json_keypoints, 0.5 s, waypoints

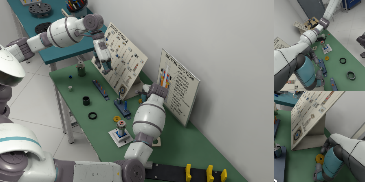R 822 136 1, -18 17 -97, 62 79 2, 26, tips 24 26 133, 25 90 135, 9 55 93. L 636 264 222, -1 0 -100, -5 100 0, 14, tips 24 -34 133, 26 -82 136, 9 -54 93. Base. Camera 162 -707 1143, 42 57 -70, 84 -54 7
{"right": {"points": [843.3, 116.2, 117.0, 807.7, 118.4, 0.1, 836.0, 154.3, 1.1], "thumb": [24.1, 26.3, 133.4], "index": [24.7, 90.3, 135.1], "middle": [8.6, 54.6, 93.0]}, "left": {"points": [637.3, 264.0, 341.6, 635.2, 280.6, 221.6, 636.8, 247.1, 221.6], "thumb": [24.3, -34.1, 133.4], "index": [25.7, -81.8, 135.8], "middle": [8.7, -54.4, 92.6]}, "base": [0.0, 0.0, 0.000]}

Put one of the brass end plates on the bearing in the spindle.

{"right": {"points": [843.3, 116.1, 119.6, 810.4, 121.7, 2.8, 833.4, 151.0, 3.7], "thumb": [24.1, 30.0, 132.7], "index": [25.4, 82.0, 135.0], "middle": [8.6, 54.6, 92.0]}, "left": {"points": [637.3, 263.9, 341.6, 635.2, 280.5, 221.6, 636.8, 247.2, 221.6], "thumb": [24.4, -34.2, 133.4], "index": [25.7, -81.0, 135.7], "middle": [8.7, -54.2, 92.7]}, "base": [0.1, 0.2, 0.000]}
